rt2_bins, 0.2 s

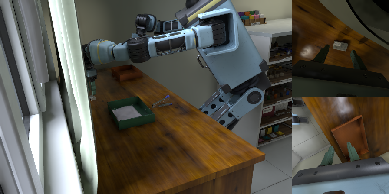R 453 -203 151, 20 5 -98, 95 23 21, 40. L 687 172 47, 0 0 -100, 63 -78 0, 66. Base. Camera 310 1362 492, 7 -92 -38, -100 -5 -6

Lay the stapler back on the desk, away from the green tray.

0 128 128 128 128 128 128 162 128 129 139 128 128 128 103 128 128 128
